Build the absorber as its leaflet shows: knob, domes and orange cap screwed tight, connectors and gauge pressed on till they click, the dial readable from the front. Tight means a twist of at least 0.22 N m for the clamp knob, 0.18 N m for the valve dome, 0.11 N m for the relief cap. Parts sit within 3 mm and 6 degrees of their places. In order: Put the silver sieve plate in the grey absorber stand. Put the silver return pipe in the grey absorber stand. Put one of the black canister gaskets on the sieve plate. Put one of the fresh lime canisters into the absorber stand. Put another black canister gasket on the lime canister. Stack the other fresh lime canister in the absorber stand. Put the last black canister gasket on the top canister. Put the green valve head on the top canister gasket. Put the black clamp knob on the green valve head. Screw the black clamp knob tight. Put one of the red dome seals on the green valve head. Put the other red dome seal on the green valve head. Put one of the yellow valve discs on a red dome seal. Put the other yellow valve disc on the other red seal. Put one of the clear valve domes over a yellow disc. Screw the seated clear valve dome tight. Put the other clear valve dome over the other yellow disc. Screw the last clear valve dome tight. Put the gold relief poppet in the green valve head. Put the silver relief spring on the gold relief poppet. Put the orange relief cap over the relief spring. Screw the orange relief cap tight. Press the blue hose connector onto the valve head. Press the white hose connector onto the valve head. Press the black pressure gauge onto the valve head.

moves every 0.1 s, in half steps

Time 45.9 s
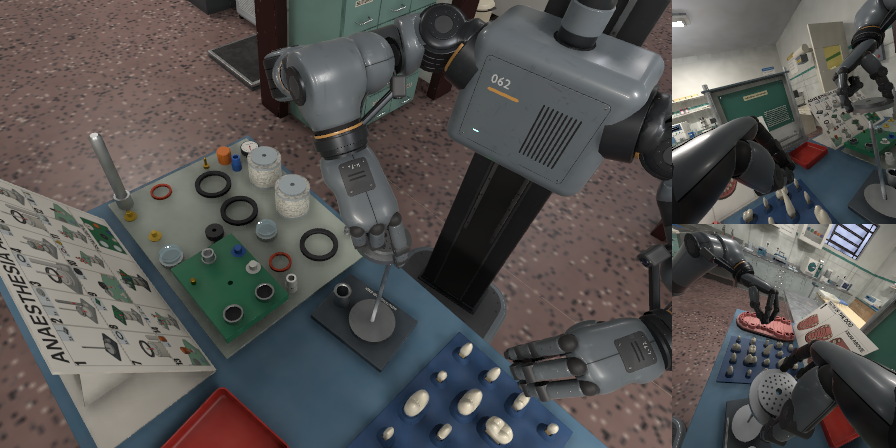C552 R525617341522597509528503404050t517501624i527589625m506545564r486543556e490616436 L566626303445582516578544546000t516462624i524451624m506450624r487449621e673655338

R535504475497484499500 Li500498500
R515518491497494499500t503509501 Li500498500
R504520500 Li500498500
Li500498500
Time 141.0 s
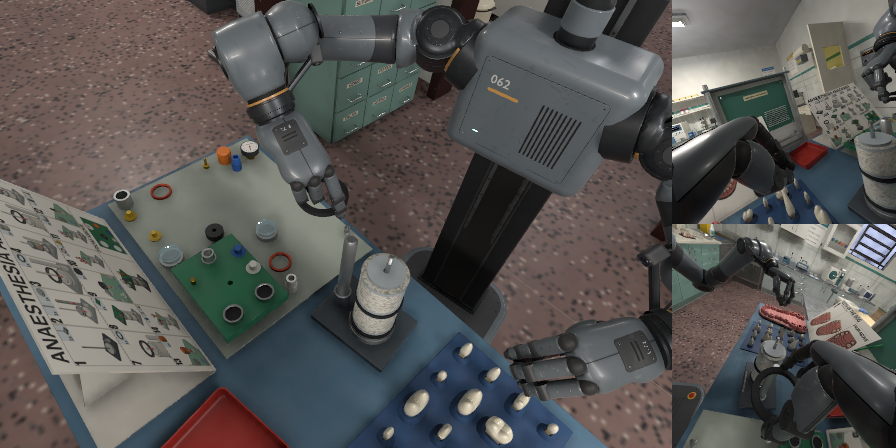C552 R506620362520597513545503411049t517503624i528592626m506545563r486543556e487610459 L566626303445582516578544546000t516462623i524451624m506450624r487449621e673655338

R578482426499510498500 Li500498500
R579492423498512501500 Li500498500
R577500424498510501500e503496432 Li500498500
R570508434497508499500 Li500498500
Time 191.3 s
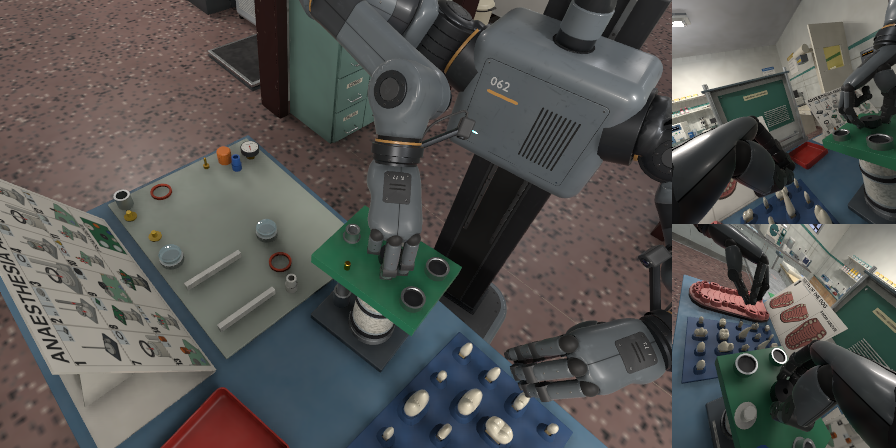C552 R530625341501600500484500401028t516526623i526570624m506571625r487541558e493571448 L566626303445582516577544546000t516462623i524451624m506450624r487449621e672656338

R500500500501602502500t502511498r500501499e516474446 Li500498500
R498500501501606502500 Li500498500
R498500501501608502500 Li500498500
R498500501501608502500e546464410 Li500498500
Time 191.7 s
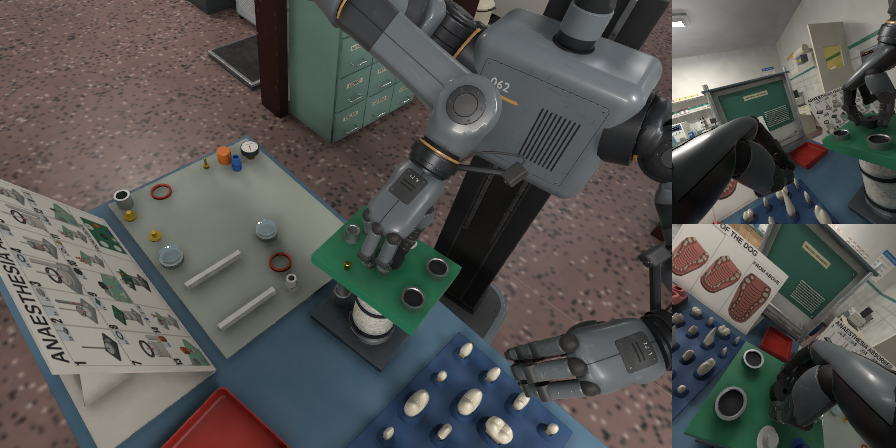C552 R530625340501600500418501443028t518525624i526569624m506570624r487542557e498566433 L566626303445582516578544546000t516462623i524451624m506450624r487449621e672656337

R498500501502606504500e557460411 Li500498500
R497500504502606504500t500507498i500496499m500496499 Li500498500
R497502504503606501500t500502500i500499500m500499500e571464425 Li500498500
R497502504503588501500t499500500i500501500m500501500e576452446 Li500498500
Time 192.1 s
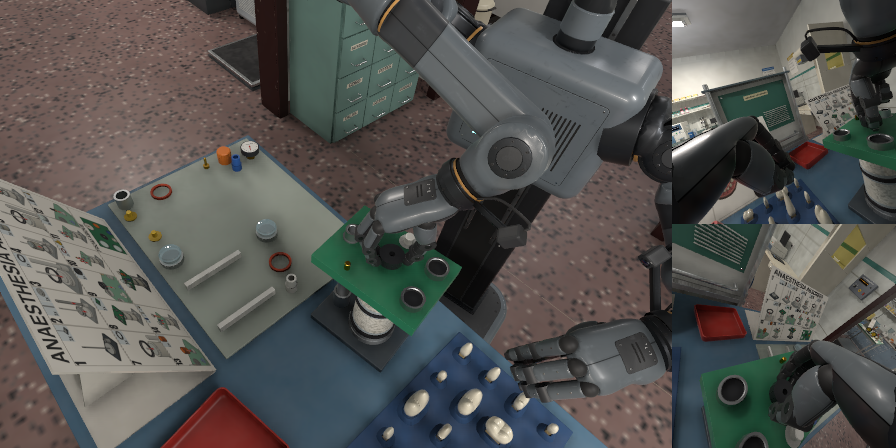C552 R530625340501600500401501517030t517523624i526569624m506569625r487542557e511559416 L566626303445582516578544546000t516462623i524451624m506450624r487449621e672656338

R499500503501546502500t500499500i500502500m500503500 Li500498500
Ri500503500m500504500 Li500498500
R498500501500500500500t501498500i500503500m500504500 Li500498500
R498500501500486500500t500492500i501508500m500507500r500499503 Li500498500
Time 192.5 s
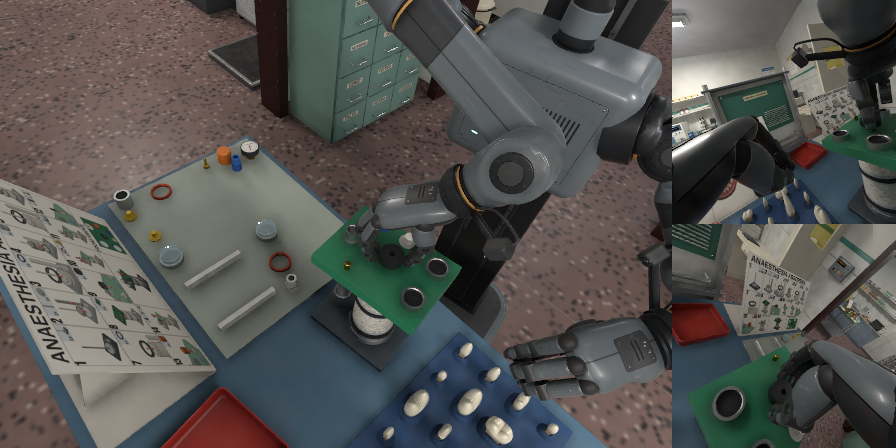C552 R530625341500600500404500528036t517521624i526573624m506574625r487542557e516555412 L566626303445582516578544546000t516462623i524451624m506450624r487449621e672656338

R500500500499444498500t500491499i501506500r500499505 Li500498500
R503500501499408498500r500498506 Li500498500
R502500504497396499500t500498500r500499506 Li500498500
R500500504497392499500r500499505 Li500498500
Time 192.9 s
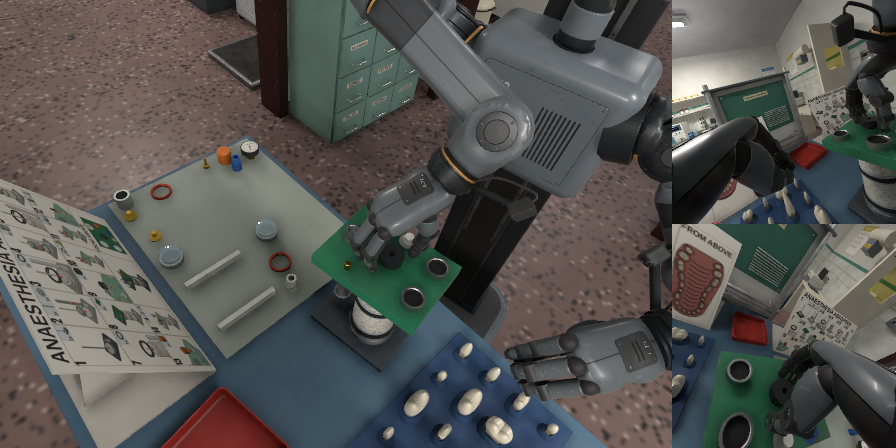C552 R530626341500600500407501463049t517513623i526578624m506579624r487540564e507557423 L566625303445582516578544546000t516462623i524451624m506450624r487449621e672656338

R500500504500392500500e448526591 Li500498500
R501498502500392500500r500500502 Li500498500
R503498501497394499500 Li500498500
R501498502496396497500t499501500e472530573 Li500498500
